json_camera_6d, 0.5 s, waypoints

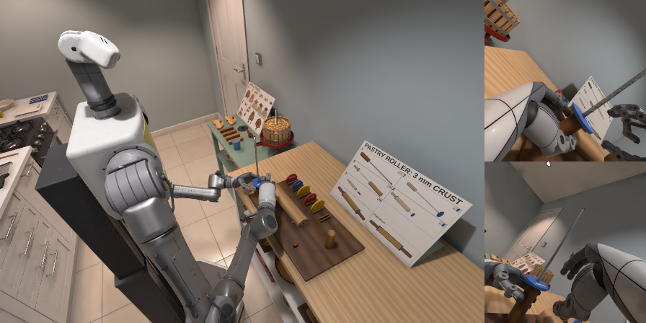R 105 115 1051, 17 -2 99, 7 -100 -3, 50, tips 13 18 134, 26 84 135, 7 84 135, -11 44 71. L 77 122 1151, 68 41 -61, -73 50 -47, 35, tips 14 -25 134, 25 -76 135, 7 -76 136, -11 -77 132. Base. Camera 1752, -10 -77 -63
{"right": {"position": [0.105, 0.115, 1.051], "rotation": [-0.983, -0.073, 0.167, 0.068, -0.997, -0.035], "gripper": 0.050, "thumb": [0.013, 0.018, 0.134], "index": [0.026, 0.084, 0.135], "middle": [0.007, 0.084, 0.135], "ring": [-0.011, 0.044, 0.071]}, "left": {"position": [0.077, 0.122, 1.151], "rotation": [-0.118, -0.761, -0.638, -0.728, 0.503, -0.466], "gripper": 0.035, "thumb": [0.014, -0.025, 0.134], "index": [0.025, -0.076, 0.135], "middle": [0.007, -0.076, 0.136], "ring": [-0.011, -0.077, 0.132]}, "base": [0.000, 0.000, 0.000]}

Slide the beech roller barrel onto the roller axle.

{"right": {"position": [0.149, 0.110, 1.016], "rotation": [-0.841, -0.378, 0.387, 0.471, -0.863, 0.182], "gripper": 0.069, "thumb": [0.011, 0.008, 0.134], "index": [0.026, 0.093, 0.135], "middle": [0.007, 0.093, 0.135], "ring": [-0.011, 0.044, 0.071]}, "left": {"position": [0.077, 0.122, 1.151], "rotation": [-0.117, -0.761, -0.639, -0.728, 0.503, -0.466], "gripper": 0.034, "thumb": [0.014, -0.025, 0.134], "index": [0.025, -0.076, 0.135], "middle": [0.007, -0.076, 0.135], "ring": [-0.011, -0.076, 0.132]}, "base": [0.000, 0.000, 0.000]}
